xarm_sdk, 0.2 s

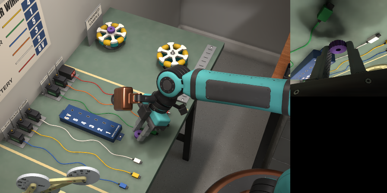R 469 179 38, 24 47 -85, -89 46 0, 28. Camera -41 738 1164, 41 -47 -78, -78 -63 -2
arm.set_servo_cartesian([469.0, 178.7, 37.7, 179.9, 31.8, -117.6])
arm.set_gripper_position(219)

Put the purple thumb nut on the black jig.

arm.set_servo_cartesian([486.4, 128.3, 56.6, 179.9, 31.8, -121.2])
arm.set_gripper_position(7)
